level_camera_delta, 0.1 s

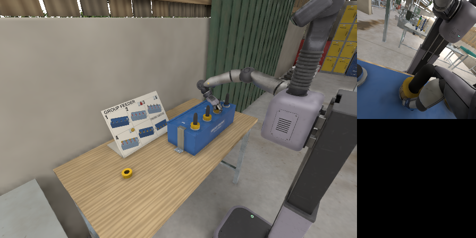R 267 542 1060, 33 93 17, 46 0 -89, 45, tips 11 9 104, 20 66 106, 5 67 105, -9 36 47. Base. Camera 713, 0 50 86, 100 0 0

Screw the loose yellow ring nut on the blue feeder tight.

R500500500500509500486t504524496i500490499m500490498r500500500 B500500500
